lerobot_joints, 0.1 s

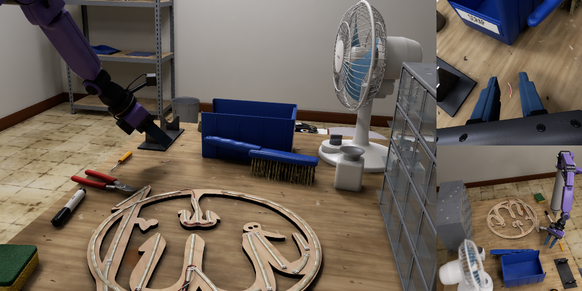R joints -8 -21 72 71 -96 23 -58, 692 226 66, 69 -6 -72, -9 -100 0, 30. Camera 242 -712 431, 52 78 -35, 84 -54 2
{"j1.pos": -7.7, "j2.pos": -20.6, "j3.pos": 72.4, "j4.pos": 71.3, "j5.pos": -96.1, "j6.pos": 22.6, "j7.pos": -57.8, "grip.pos": 32}

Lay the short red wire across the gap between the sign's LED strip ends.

{"j1.pos": -7.6, "j2.pos": -20.7, "j3.pos": 73.5, "j4.pos": 70.2, "j5.pos": -96.8, "j6.pos": 22.4, "j7.pos": -57.4, "grip.pos": 32}
